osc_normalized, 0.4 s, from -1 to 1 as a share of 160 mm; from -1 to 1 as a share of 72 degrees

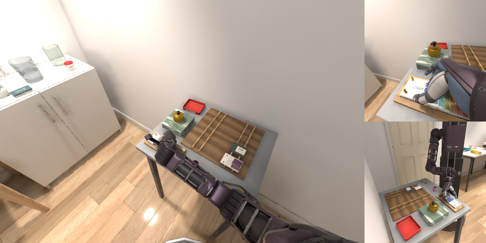R 567 11 826, 50 48 -72, 70 -72 0, 37, tips 12 5 104, 13 73 106, 5 37 63, -8 34 56, -18 33 50. Base. Head -10 47. Camera 130 -15 1388, 68 -12 -73, -17 -99 0

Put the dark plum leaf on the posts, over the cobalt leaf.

[-0.216, -0.410, 0.078, 0.004, 0.000, 0.000, 0.08, 0.000, 0.000, 0.000, 0.000, 0.000, 0.000, 0.000, 0.000, 0.000, 0.000, 0.000, 0.000, 0.000, 0.000, 0.000, 0.000, 0.000, 0.000, 0.000, 0.000]
